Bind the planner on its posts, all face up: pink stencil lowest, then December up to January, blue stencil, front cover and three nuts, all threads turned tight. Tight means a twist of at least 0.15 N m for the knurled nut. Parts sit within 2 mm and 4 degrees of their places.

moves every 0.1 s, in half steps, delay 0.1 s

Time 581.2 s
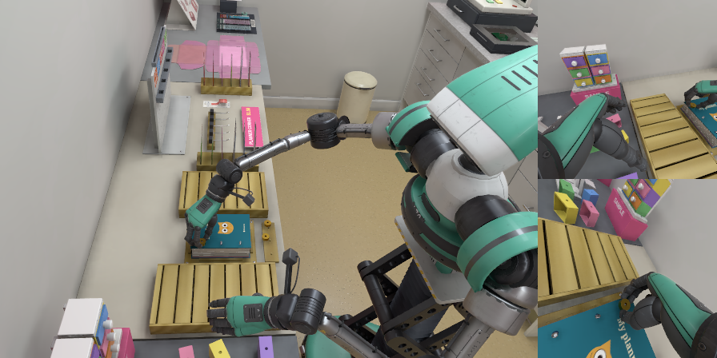C541 R476741455497600498427496432015t513536624i525566625m506566625r490540565l478539559e562682522 L505707383491583555599500515096t515512623i521394624m504394625r487393622l472396602e605711342

R501502498500536500500m499484493r500500497l501501497
R501502498500536500500i496478492m499483492r500500497
R499502497500536500500i495479492m499482492l500500498
R499502497500536500500m500484493r500500497l500500498
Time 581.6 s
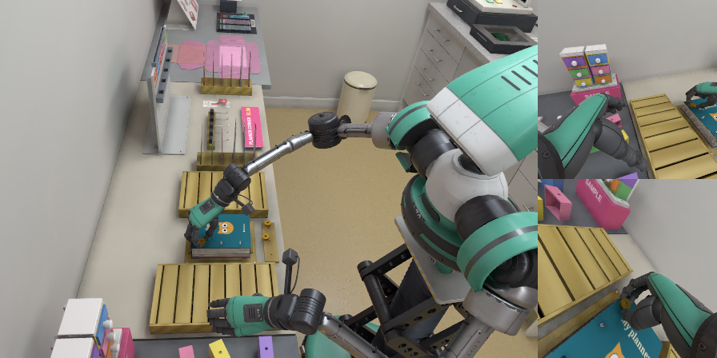C541 R476741455497600499413496451011t511538623i527564625m505565624r490540561l479540556e563682523 L505707383491583555599500515096t515512623i521394624m504394625r487393622l472396602e605711342

R499500497500536500500
R499500497502536501500t514534482r500501497l500501498
R496500499502536501500
R498500499500530500500t516534482m500483492r500501498l500501498
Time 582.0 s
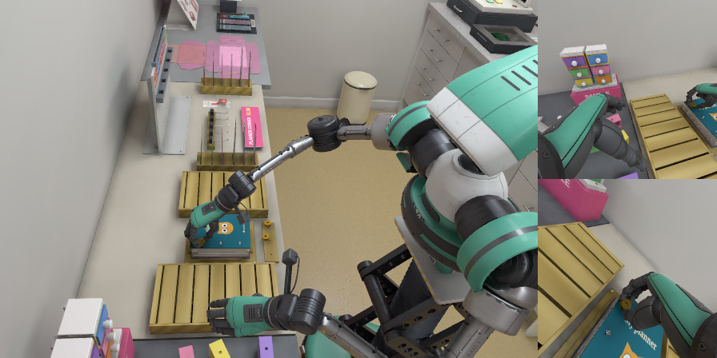C541 R476741455496600500402496479010t506538622i526562625m505565624r490541558l478541553e563685520 L505707383491583555599500515096t515512623i521394624m504394625r487393622l472396602e605711342

R499500502499516502500t518534481r500501498l500501498
hold
Rt520534481m499482492r500501499
hold
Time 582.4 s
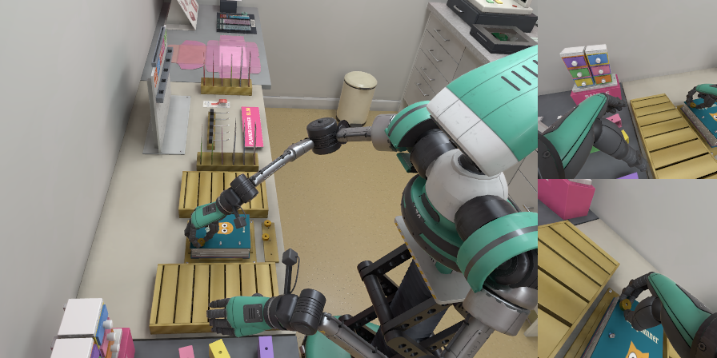C541 R476741454495600499401495485010t506539622i526561625m506566624r490542556l478542551e563686520 L505707383491583555599500515096t515512623i521394624m504394625r487393622l472396602e605711342

R499500502503498499500t513520492i496489496m500490496
R497500501503494499500t501502500i500499500m501499500
R497500501501492498500t500499500i500501500m501501500
R499500502500492500500t500499500i500502500m501502500
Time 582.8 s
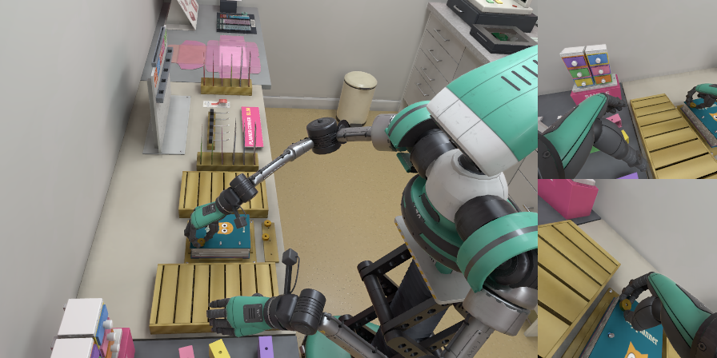C541 R476741454496600500402496481012t505537623i527562625m505567625r490542556l478542551e562685520 L505707383491583555599500515096t515512623i521394624m504394625r487393622l472396602e605711342

R499498502500494500500t501499500i500502500m501502500
R501496503t501498500i500502500m500503500
R502484501t504489501i499506500m500506500r500499502l500499501e497486507
R506464502500496500500t507489501i499506500r500498506l501497503
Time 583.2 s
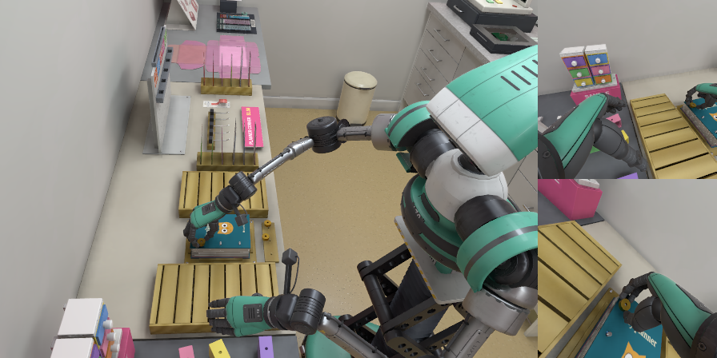C541 R476739455496600500402496478020t506533623i527567625m506570625r490542556l478541551e562684521 L505707383492583555599500515096t515512623i521394624m504394625r487393622l472396602e605711342

R519458507501486498500t507492501i497505500m500502500l500499504
R543472516501476498500t505497501i497500501m500498501l501499503
R567488527501468498500i498498500m500496500r500500502
R585496536501462496500t502500500m500496500r500500502l500500502
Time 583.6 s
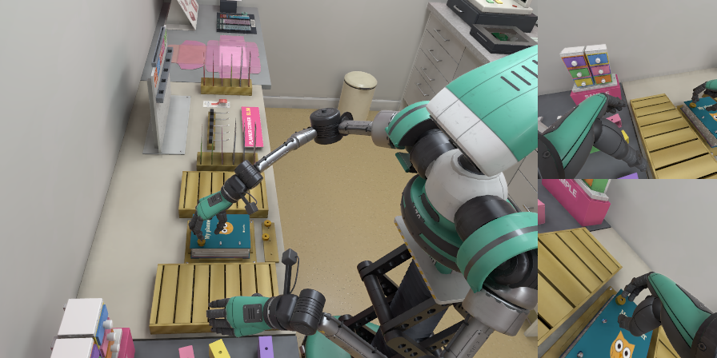C541 R484733458496600500407496463031t513525624i524570626m506571625r490540562l478539555e567680530 L505707383492583555599500515096t515512623i521394624m504394625r487393622l472396602e605711342

R594500540501460496500r500500502l500500502
R598504539500460496500t501500500r500500502
R598512539500460496500r500500502l501500502
R598526539501460496500r500500502
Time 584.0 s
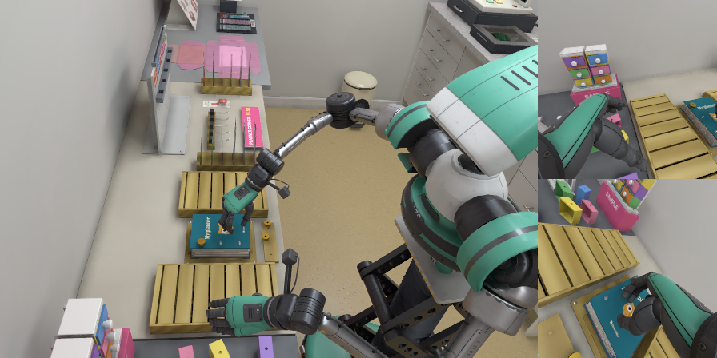C541 R505734467498600500422498437029t515525624i524569625m506569625r490540565l478539557e581673545 L505707383492583555599500515096t515512623i521394624m504394625r487393622l472396602e605711342

R593542537501462496500l500500502
R580552532500466496500
R557552524499474497500
R529542513501486498500
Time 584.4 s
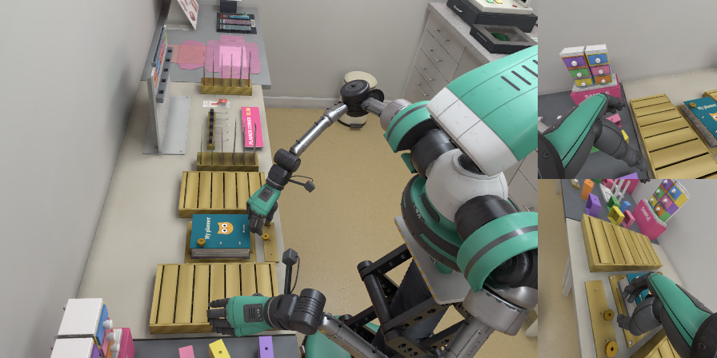C541 R522744474499600500440500420029t515525624i524569625m506569625r490540566l478539559e591668551 L505707383491583555599500515096t515512623i521394624m504394625r487393622l472396602e605711342

R511528504l501500500
hold
R502504501
hold
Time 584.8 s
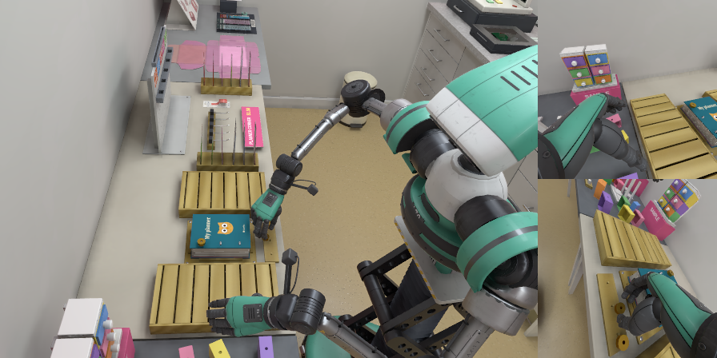C541 R523748475499600501441500419029t515525624i524569625m506569625r490540566l479539559e591669551 L505707383491583555599500515096t515512623i521394624m504394625r487393622l472396602e605711342

hold
R498500499
R497504501
R497508503
R497510501
R497510501
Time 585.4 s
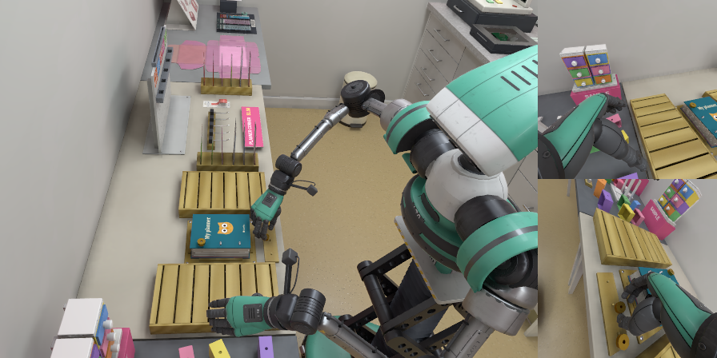C541 R523749475500600501441501419029t515525624i524569625m506569625r490540566l479539559e591669551 L505707383491583555599500515096t515512623i521394624m504394625r487393622l472396602e605711342

R499510502
R500510500
R500510500
R500510500
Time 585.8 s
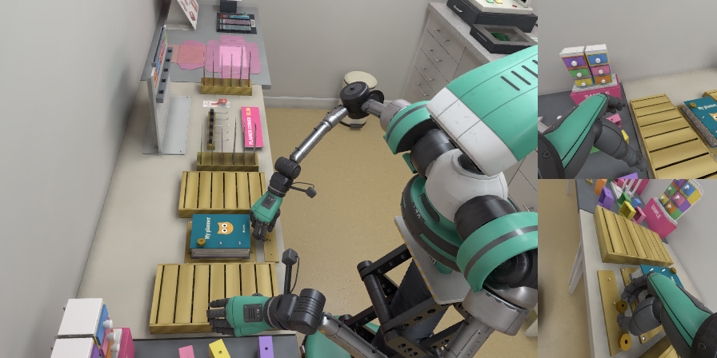C541 R523752475500600501441501419029t515525624i524569625m506569625r490540566l479539559e590670551 L505707383491583555599500515096t515512623i521394624m504394625r487393622l472396602e605711342

R500510500
R500510500
R500510500
R502510501
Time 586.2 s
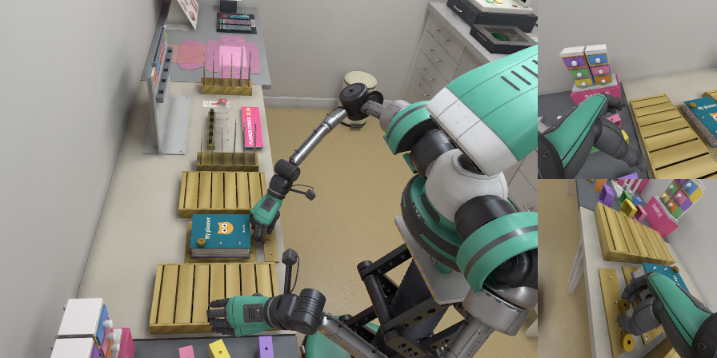C541 R522754475499600501441500419028t515525624i524568625m506569625r490540566l479539559e590671550 L505707383491583555599500515096t515512623i521394624m504394625r487393622l472396602e605711342

R500500500
hold
R500500500
hold
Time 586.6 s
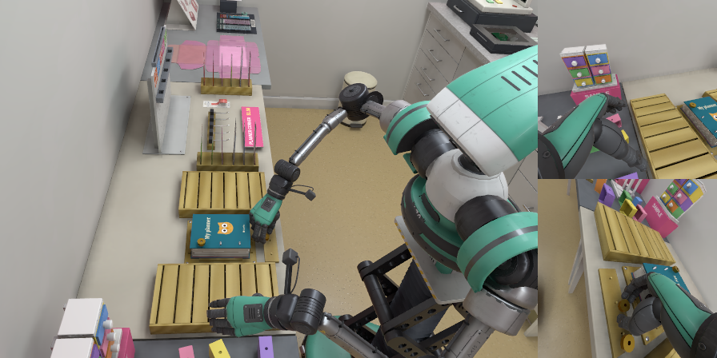C541 R522754475500600501441500419028t515525624i524568625m506569625r490540566l479539559e590671550 L505707383492583555599500515096t515512623i521394624m504394625r487393622l472396602e605711342

hold
Ri500501501
R500500500500498500500t500504500i500497500m500496500
R500498500500494500500i500496500
R500498500500492500500t500504500i500495500m500496500
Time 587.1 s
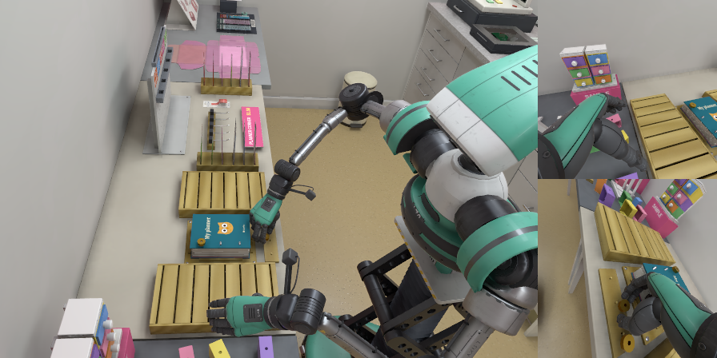C541 R523753475499600501442500419027t515526624i524568625m506568625r490540566l479539559e590671550 L505707383491583555599500515096t515512623i521394624m504394625r487393622l472396602e605711342

R501498498500492500500t500504500i500495500m500496500
R501498498500494500500t500504500i500495500m500496500
R500498500500496500500t500499500i500499500m500496500
R500500500500496500500t501502500i499498500m500499500
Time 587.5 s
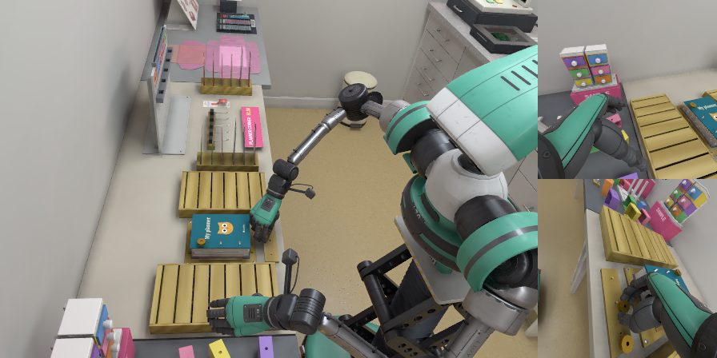C541 R523753475499600501447500416019t514529625i524563626m506562625r490540566l479539559e589671550 L505707383491583555599500515096t515512623i521394624m504394625r487393622l472396602e605711342

Rt502513496i499494498m500496498r500501498l500500499
Rt502521494i498490497m500494497r500500497l500500497
Rt502519494m500493497
Ri498489496m500493497r500500497
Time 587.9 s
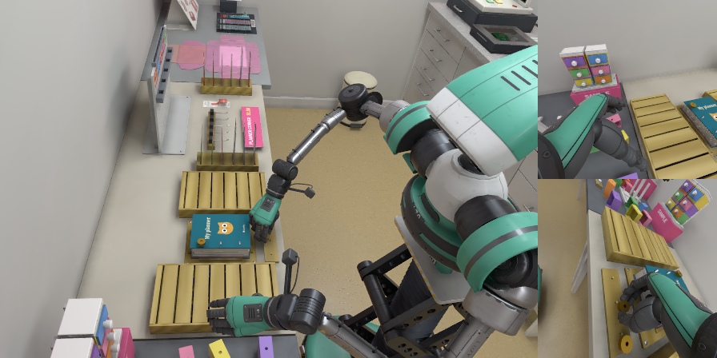C541 R523753475499600501448500415016t515531624i524563626m506561625r490540564l479540557e589672550 L505707383492583555599500515096t515512623i521394624m504394625r487393622l472396602e605711342

R500494500r500500497l501501498
R500482500l501501498
R500464500500504500500r500500497l500501498
R500440500500508500500
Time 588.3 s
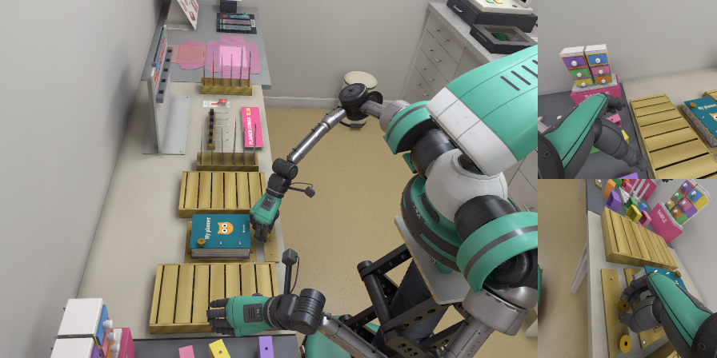C541 R523751475499600501447500415015t514531624i524562625m506561625r490540561l479540555e590670551 L505707383492583555599500515096t515512623i521394624m504394625r487393622l472396602e605711342

R491426496498516499500r500501497l500500498
R473428487498526499500
R451446477500530500500t503519494m499493497r500501498l500501498
R428470464500522500500t503521493i498488496m499492497l500501498
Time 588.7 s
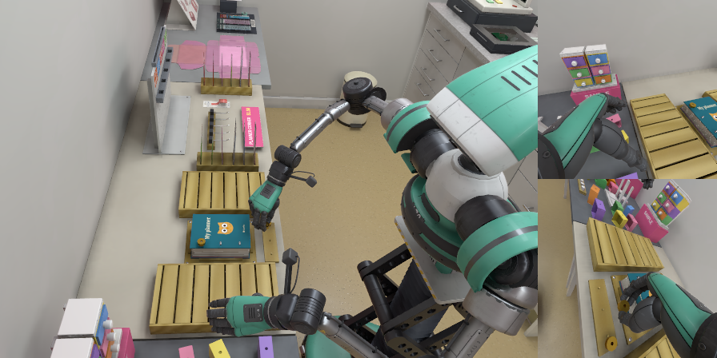C541 R519736473500600500435500424015t514531624i524562625m506561625r490541558l479541553e589668551 L505707383491583555599500515096t515512623i521394624m504394625r487393622l472396602e605711342

R409488457500514500500r499501499
R404496455t503519494i498489497m500493498
R407498458t503521493i498487496m500493497r499501499e430530437
R418498462t503523491i498486495m500491496r500501499e439518441
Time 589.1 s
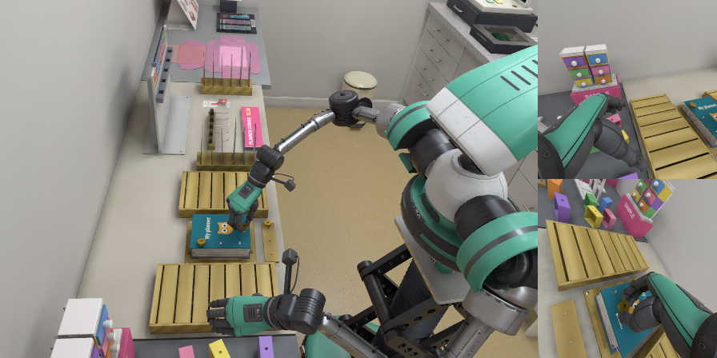C541 R499734464501600500429500430015t515532624i524563626m506560625r490542557l478542551e574676539 L505707383492583555599500515096t515512623i521394624m504394625r487393622l472396602e605711342

R435498469t503524491i498485495
R460500481
R480500490r500501500
Rt503522492i497486495
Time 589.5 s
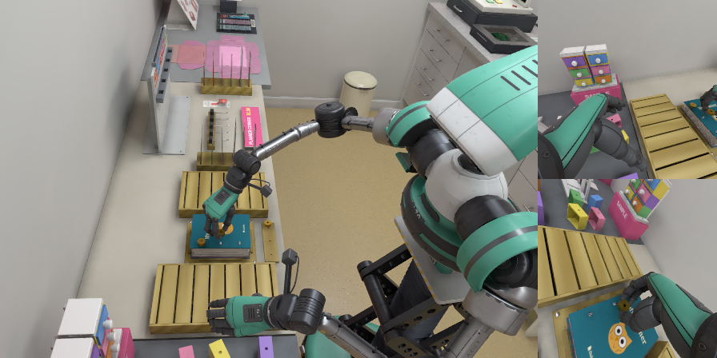C541 R487734458501600500429500430014t514532624i525563626m506560625r490542556l478542551e567678531 L505707383492583555599500515096t515512623i521394624m504394625r487393622l472396602e605711342

R500500500t503516495i497489496m500494497
hold
R500500500
R501500498
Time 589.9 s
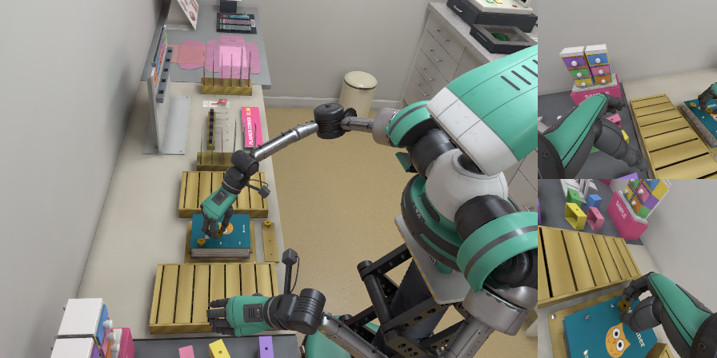C541 R487734458500600500429500430015t515532624i524563626m506560624r490543556l478542551e567679531 L505707383492583555599500515096t515512623i521394624m504394625r487393622l472396602e605711342

R503504497
R504506495
R505506493
R505506493
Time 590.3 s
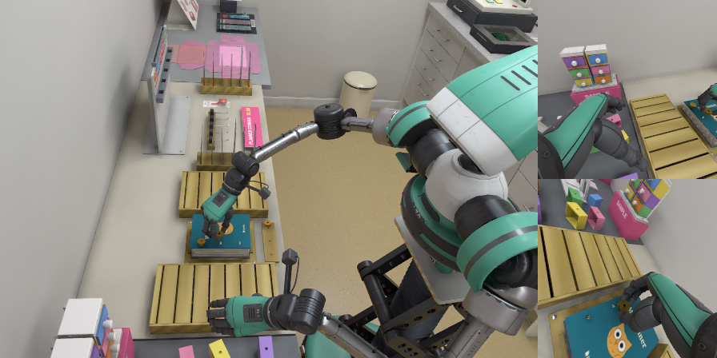C541 R487735457500600500429500430015t515531624i524563626m506560624r490543556l478542551e567679531 L505707383492583555599500515096t515512623i521394624m504394625r487393622l472396602e605711342

R505508493
R504508495
R503508497
R503508497
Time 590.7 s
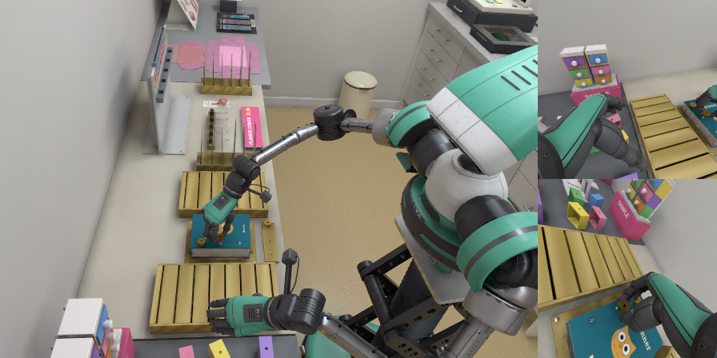C541 R488736456500600500429500430015t515531624i524563626m506560624r490543556l478542551e567680530 L505707383492583555599500515096t515512623i521394624m504394625r487393622l472396602e605711342

R503510499
R502510501
R500510500
R500510500
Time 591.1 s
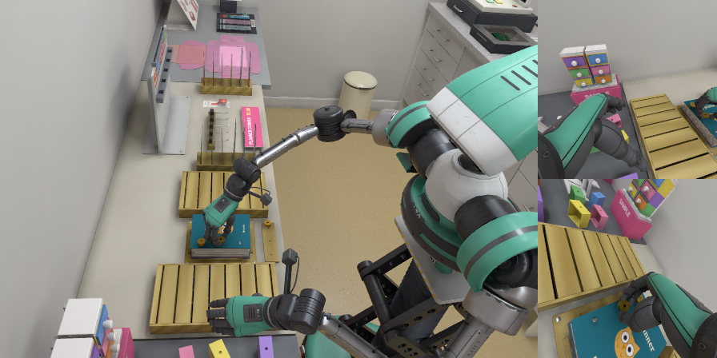C541 R488739456500600500429500430015t515531624i524563626m506560624r490543556l478542551e567681530 L505707383492583555599500515096t515512623i521394624m504394625r487393622l472396602e605711342

R500510500
R500508500
R500498500t502520493i498488496
Rt503521493i498487496m500494498
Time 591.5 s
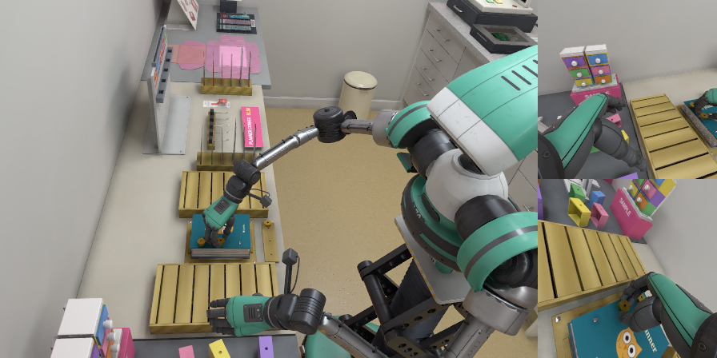C541 R488740456500600500429500430015t514531624i524562625m506560624r490543556l478542551e567681530 L505707383491583555599500515096t515512623i521394624m504394625r487393622l472396602e605711342

R500500500
hold
hold
hold
R503500499500536500500t502516494i498489496m500495498e506512500
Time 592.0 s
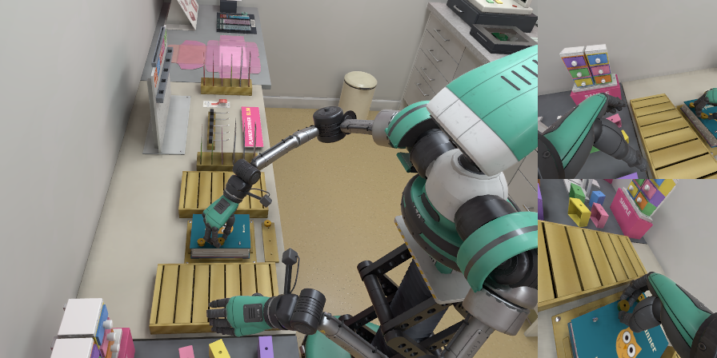C541 R488740456500600500429500430015t514532624i524563626m506560625r490543556l478542551e567681530 L505707383491583555599500515096t515512623i521394624m504394625r487393622l472396602e605711342

R503500499500574500500t502514496i498490497m500496499
R503500499500592500500t503515495
R503500499500598500500t504517495i498489497m500494498
R501500498500602500500t504518494i498488496m500493497
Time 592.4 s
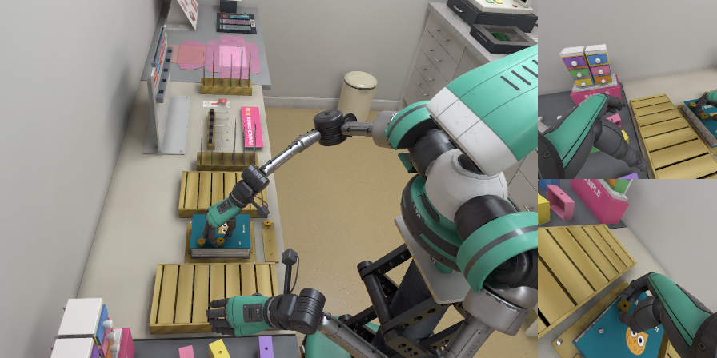C541 R489740456501600499403500476015t513532624i524563626m506561625r490543556l478542551e568686526 L505707383491583555599500515096t515512623i521394624m504394625r487393622l472396602e605711342

R501500498502604501500t504517494m500494497
R499500497502604501500
R499498497502604501500t504517495m500495498e468520409
R499498497502604501500
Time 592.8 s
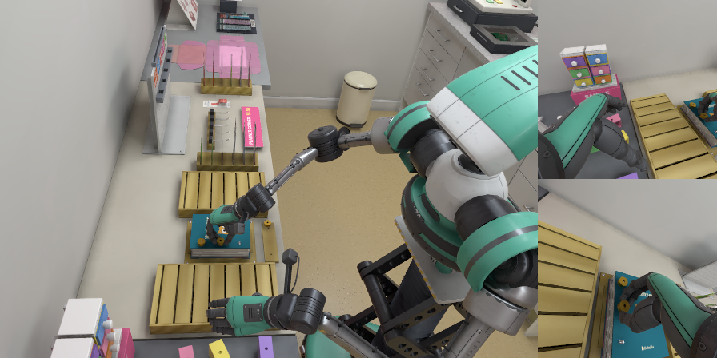C541 R489740456500600499414501550015t513531624i524562625m506560624r490543556l478542551e562693510 L505707383491583555599500515096t515512623i521394624m504394625r487393622l472396602e605711342

R499498497502602501500
R499498497502572501500i498491497
R499498497502530501500
hold
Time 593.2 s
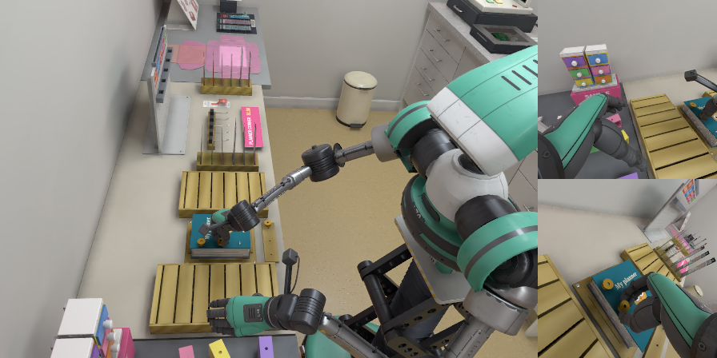C541 R489740455500600500458500591015t513531624i524562625m506561625r490543556l478542551e559694495 L505707383491583555599500515096t515512623i521394624m504394625r487393622l472396602e605711342

hold
R498498499500496500500t505516495i498491497
R498498499501490498500t502507498i499496499m500498499
R499498497500486500500t500499500i500501500m500501500
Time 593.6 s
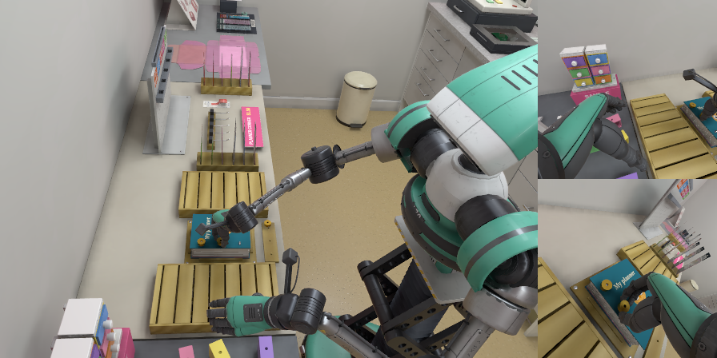C541 R489740455500600500457500590015t513531624i524562625m506561625r490543556l478542551e559694496 L505707383491583555599500515096t515512623i521394624m504394625r487393622l472396602e605711342

R499500497500478500500
R499500497500444500500t500498500i500501500m500502500e508492557
R500498500498410499500t500498500i500502500m500502500
R502498501499394497500t500496500i500504500m500503500
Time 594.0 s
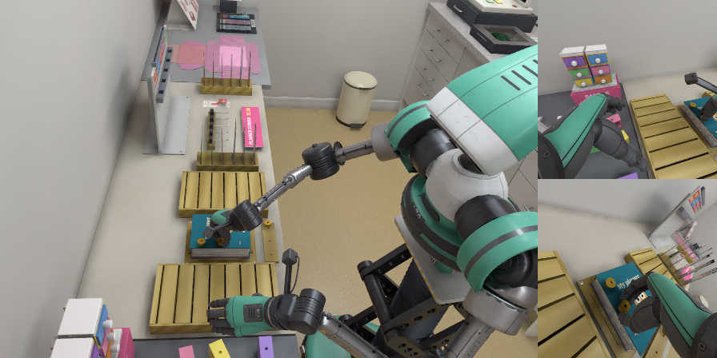C541 R489740455499600500431500572020t513529624i524564626m506564625r490543556l478542551e561693507 L505707383492583555599500515096t515512623i521394624m504394625r487393622l472396602e605711342

R502500501501392498500t501494500i500506500m500507500r500498503l500500503
R502500501500392500500t502496500m500506500r500497504l500499503e529468586
R501500503498392499500i499503500r500498506l501498506
R500498504496396499500m500501500l500499503
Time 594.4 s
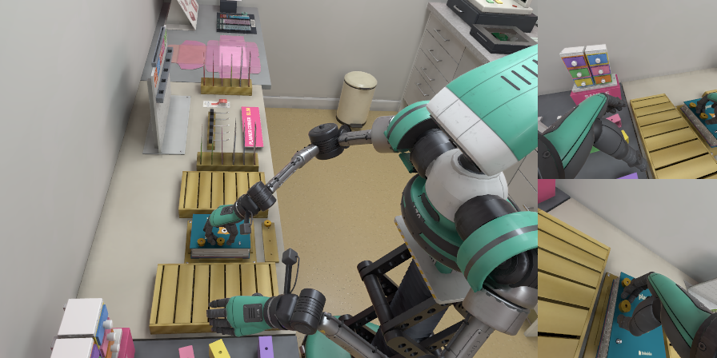C541 R489740455500600501400500499031t514524624i524570626m506570625r490541559l478541554e567687525 L505707383492583555599500515096t515512623i521394624m504394625r487393622l472396602e605711342

R499500502496402499500t501501500i499499500m500499500r500500506l501499505e507460537
R499500504498410499500m500498500l501499503e493458519
R496496505498414499500r500500502
R495498502498416499500t500503500i500496500m500497500r500500501l500500501
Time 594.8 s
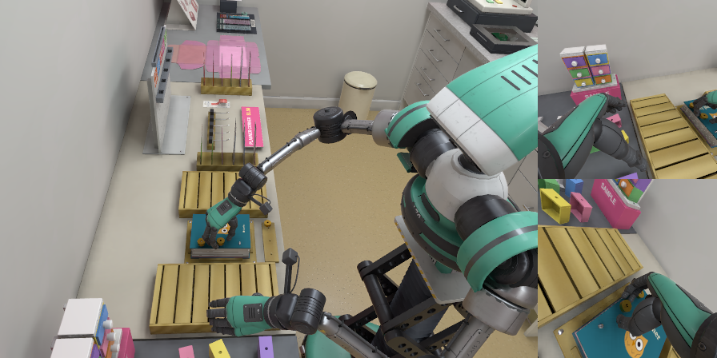C541 R489740456500600501421501439030t515524624i523569626m506570625r490540565l479539559e568681530 L505707383491583555599500515096t515512623i521394624m504394625r487393622l472396602e605711342

R496498500498416499500t500504500i500494500m500495500
R498500499498414499500t500504500i500494500m500495500
R498500499498440499500t500504500i500494500m500495500
R500498500498482499500t500504500i500499499m501500500
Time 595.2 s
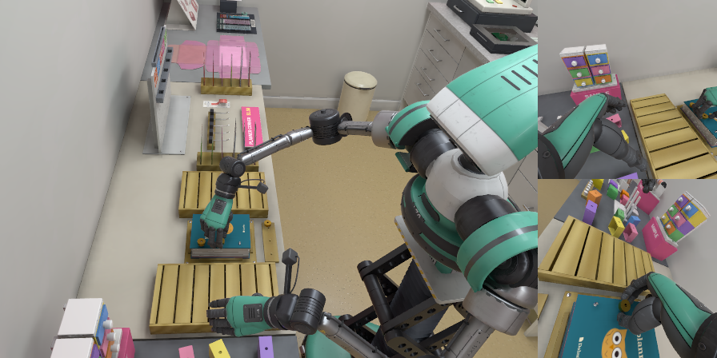C541 R489740456501600501472501404022t515528624i523565626m506565625r490540566l479539560e563681524 L505707383491583555599500515096t515512623i521394624m504394625r487393622l472396602e605711342

R502498501500528500500t500504500m500501500
R503500503502564501500t500503499i500495499m500498499
R504500501502580501500t501509497i499491498m499494498r500500497l500500498
R503500499499582502500t501514496i498487497m499490497l501500497
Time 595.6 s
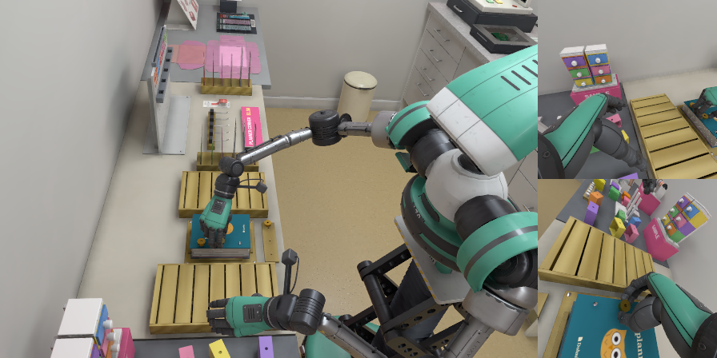C541 R489740456501600500459501409019t515531624i524564626m506565625r490540566l479539560e564681526 L505707383492583555599500515096t515512623i521394624m504394625r487393622l472396602e605711342

R503502499499584502500t502514495m500490496r500500497
R502500501502586501500r500500497l501501497
R502500501502590501500t502515495m500492497r500500497
R501500498502592501500r500500497l500500498
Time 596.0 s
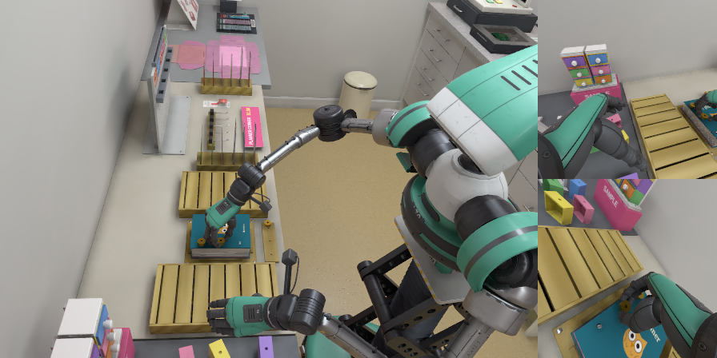C541 R489740456501600500409501458016t515531624i524561626m507562625r490540562l479540556e567682529 L505707383492583555599500515096t515512623i521394624m504394625r487393622l472396602e605711342

R501500498502594501500r500500497l500500498
R501500498501596503500
R501500498502596501500t503515496r500501497l500501498
R501498498502596501500e468522420
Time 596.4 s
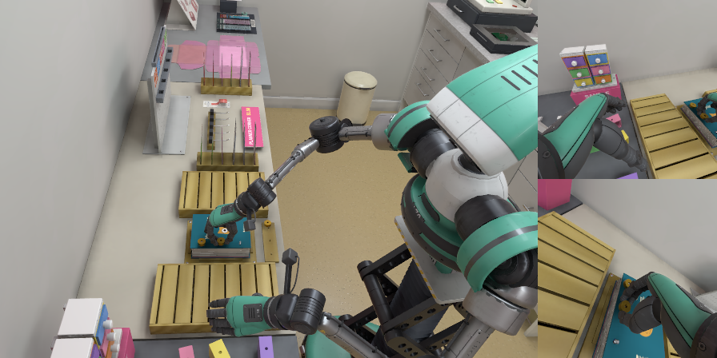C541 R489740455500600499404500527015t515531624i524561626m506562625r490540559l479540553e563689517 L505707383492583555599500515096t515512623i521394624m504394625r487393622l472396602e605711342

R501498498502596501500t502512497i499493498m500494498
R499498497503594499500t500504499i500498499m500498499r500500501
R499498497503586499500t500500499i500501500m500501500r500499501l500499501
R501498496503548499500t500499500i500502500m500502500r500499501
